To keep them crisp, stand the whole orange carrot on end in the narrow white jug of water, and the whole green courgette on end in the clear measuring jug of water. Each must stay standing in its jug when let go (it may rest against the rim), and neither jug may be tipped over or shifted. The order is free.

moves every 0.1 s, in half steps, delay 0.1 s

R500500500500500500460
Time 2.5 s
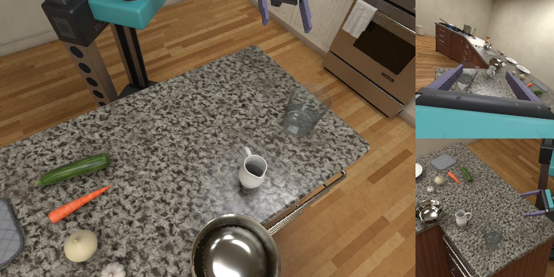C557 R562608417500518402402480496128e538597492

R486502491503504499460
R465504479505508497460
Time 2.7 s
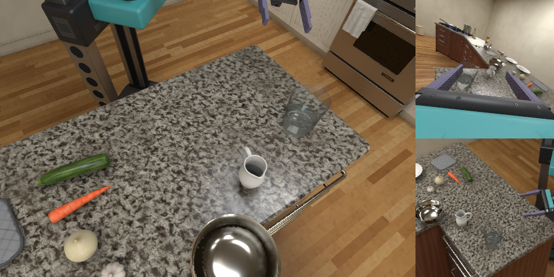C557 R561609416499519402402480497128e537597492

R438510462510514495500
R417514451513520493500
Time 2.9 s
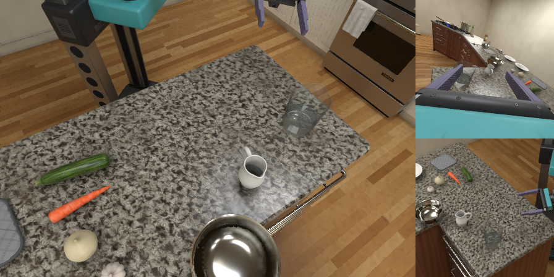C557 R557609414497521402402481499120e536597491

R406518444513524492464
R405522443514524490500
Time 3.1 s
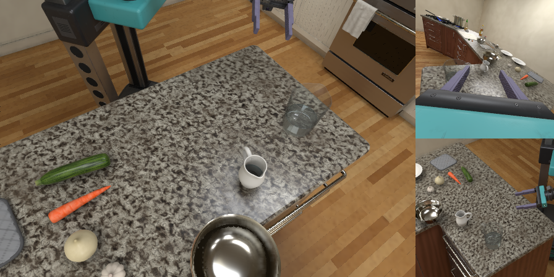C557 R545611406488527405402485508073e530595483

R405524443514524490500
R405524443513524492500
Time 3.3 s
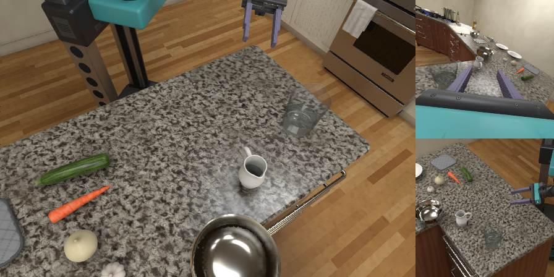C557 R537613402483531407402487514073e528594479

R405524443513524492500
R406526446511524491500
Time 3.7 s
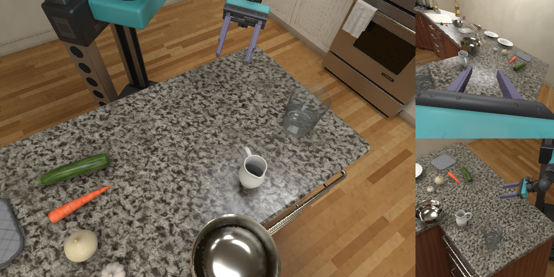C557 R515620388468542415406492532073e517593462

R408530446512524489500
R408530446511526491500
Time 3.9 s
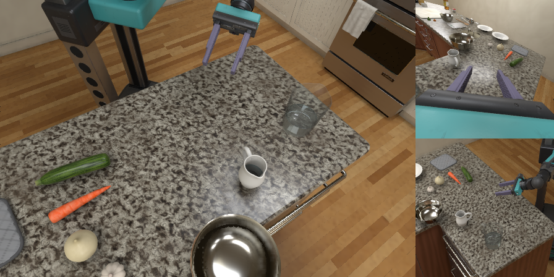C557 R505623382463547420408495540073e512593454

R410530447509526490500
R410532447509524490500
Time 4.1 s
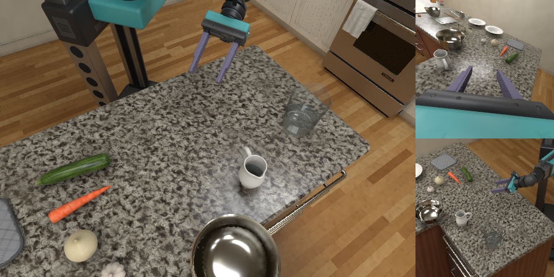C557 R497625378458551425411496546073e509593450

R409532449510524488500
R409532449510526488500
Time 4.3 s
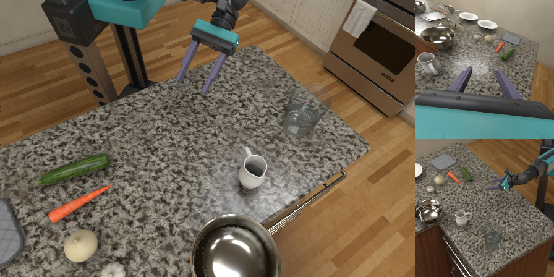C557 R485630371453556432417498556073e502593437

R411534449508528488500
R412534447507528490500
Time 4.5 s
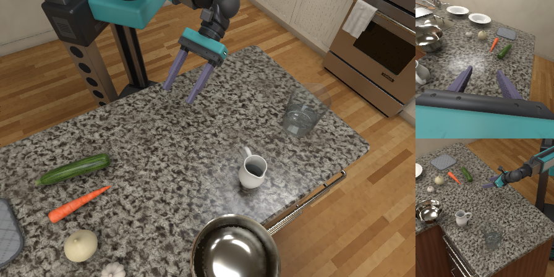C557 R478632367450560437421499562073e499593433

R412534447508526488500
R411534449510528488500
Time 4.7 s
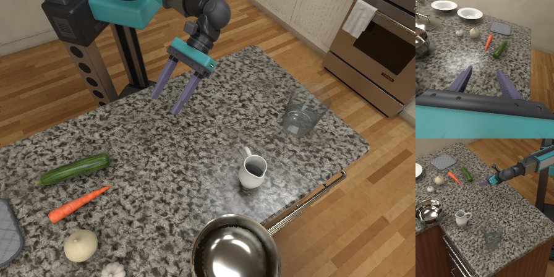C557 R466637360446565446430501571073e491594419

R410532451510530488500
R411532449508530488500
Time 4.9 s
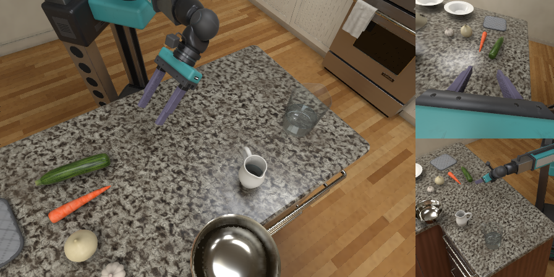C557 R456641354443569455438501579073e485594408

R411532449506530487500
R412532452506530487500
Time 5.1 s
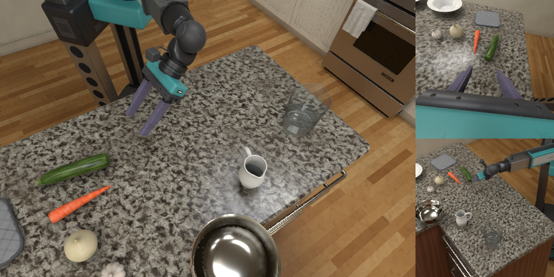C557 R447644349442573463447501585073e478595398

R418528454505524489500
R425522458504516493500
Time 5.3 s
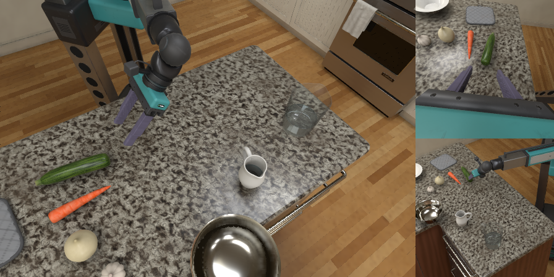C557 R438648344442576470456502590073e470596388

R441516467503508497500
R458512474
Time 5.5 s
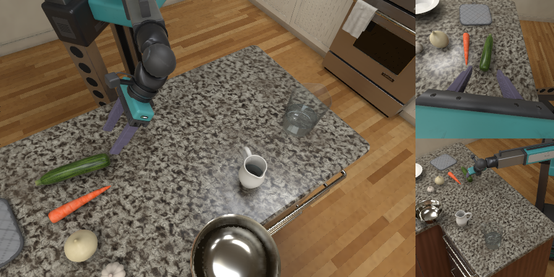C557 R431649340443577474459501591073e464597383

R474508483
R486504491
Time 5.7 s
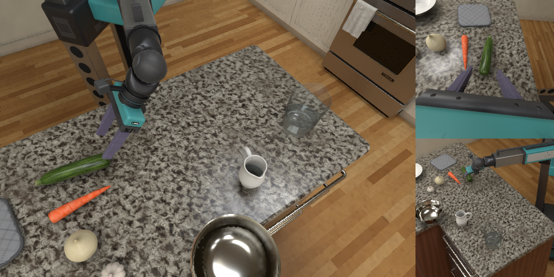C557 R428650338443578474459501591073e463597381

R495500496
hold
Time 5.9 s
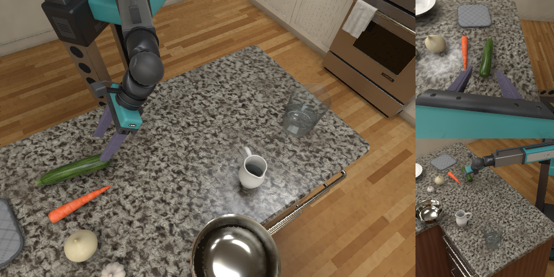C557 R427651338443577473459501591073e461598380

hold
R498502499
R485520495500502500500
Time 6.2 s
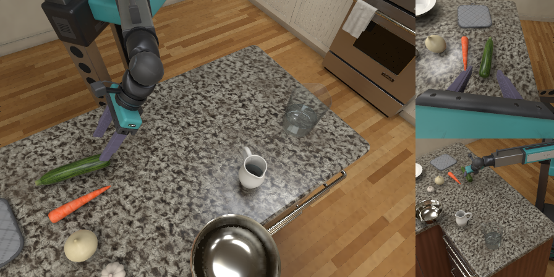C557 R427651337442577473459501591073e461598380

R468540488501504498500
R453558481503506497500
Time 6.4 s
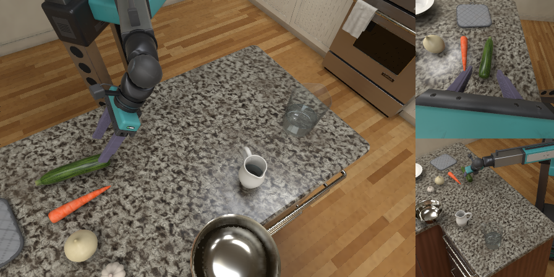C557 R424655336442578474460501592073e458601379

R446570479504506495500
R451564483503506497500
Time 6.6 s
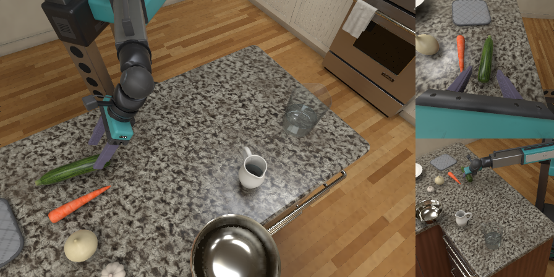C557 R418662334443579477463500593073e453607375

R464550487501502498500
R478532491
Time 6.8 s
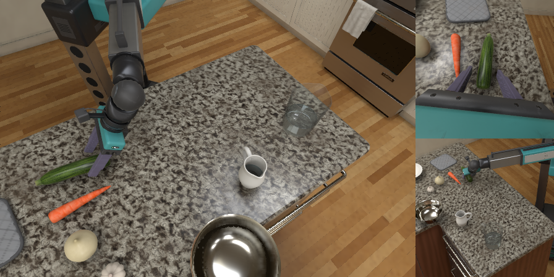C557 R414668333443579478464500593073e449611373

R487520496
R492510498
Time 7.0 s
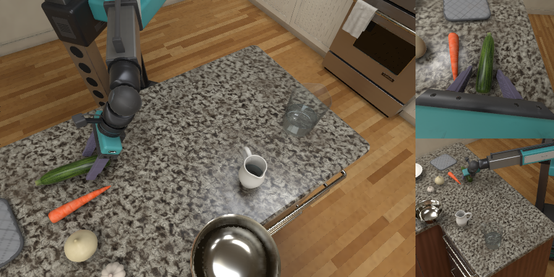C557 R412670332444579478463500593073e448613372

hold
hold
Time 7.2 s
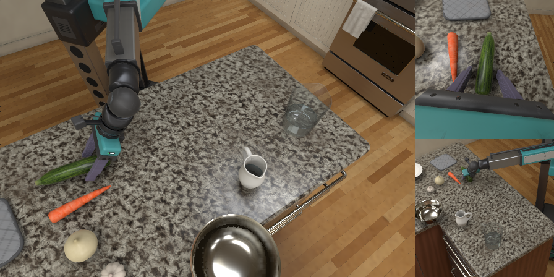C557 R412671332444579478463500593073e448614372

hold
R500498500500500500460
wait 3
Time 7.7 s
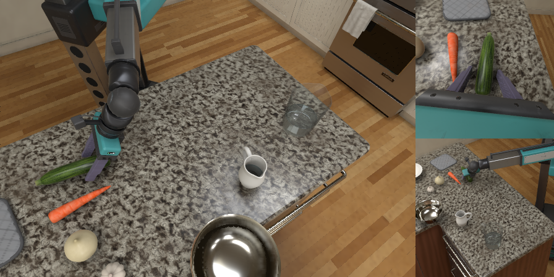C557 R412670332444579478463500593073e447613372

hold
hold
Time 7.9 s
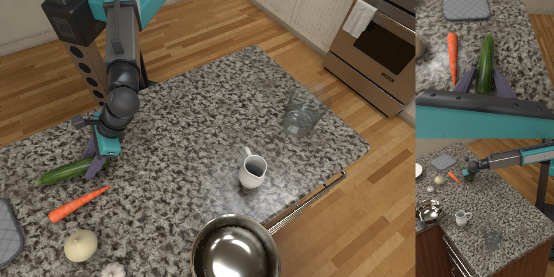C557 R412670332444579478463500593045e448613372

hold
hold
R502498501499500497500
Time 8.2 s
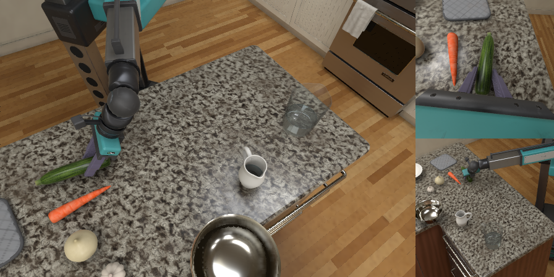C557 R412670332444579478463500593042e448613372

R501494503494498494500
R500488506490494486500
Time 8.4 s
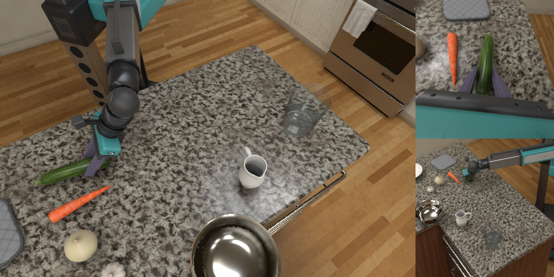C557 R412670332444580477464501593042e447613373

R499480510487492481500
R502474513484490476500
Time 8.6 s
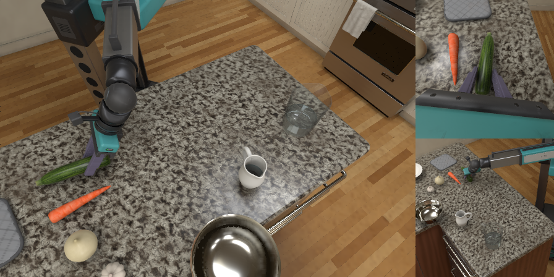C557 R412669333450582472461508592042e442610378

R505468516484490472500
R509462518485490468500
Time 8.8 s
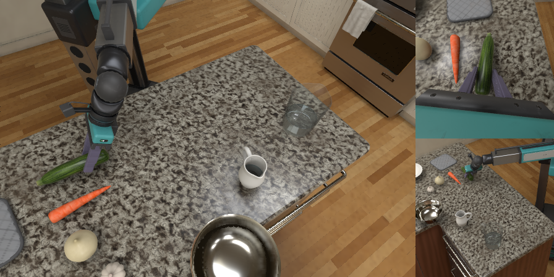C557 R412666334459585466459517590042e437605385

R515460519488490465500
R521456521490488464500
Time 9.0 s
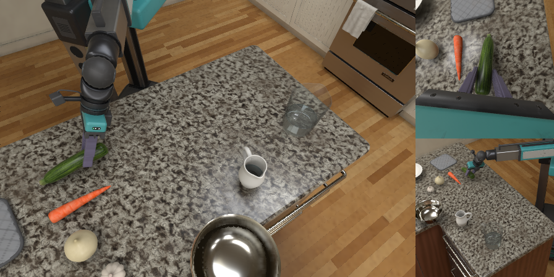C557 R413663336468586461459524588043e433603388

R526452523494488465500
R536448526499490464500
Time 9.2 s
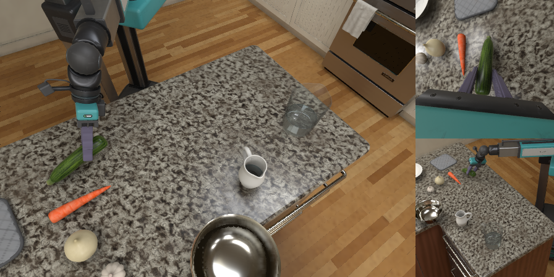C557 R416657339485589456459535584042e424596395

R548444527501490463500
R561440527505490464500
